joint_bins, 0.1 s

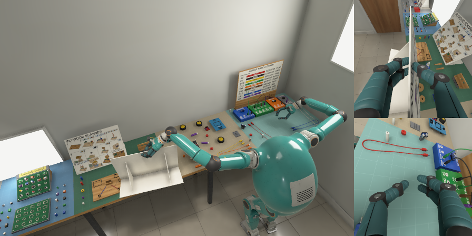R joints 4 99 14 98 142 -60 -17, 466 -369 924, 26 68 -68, 91 6 41, 17, tips 0 -17 145, 12 17 147, -12 17 147. L joints 81 135 -53 72 -103 73 -40, 288 850 1216, 15 77 -62, 98 -18 2, 0, tips 0 5 145, 12 -11 145, -12 -7 145. Torso joints 397. Base. Camera -685 892 2305, 72 -21 -66, -35 -93 -8

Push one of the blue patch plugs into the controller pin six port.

115 116 146 125 125 114 126 35 128 128 128 128 128 128 128 128 128 128 128 128 128 128 128 128 0 128 128 128 128 128 128 128 128 128 128 128 128 128
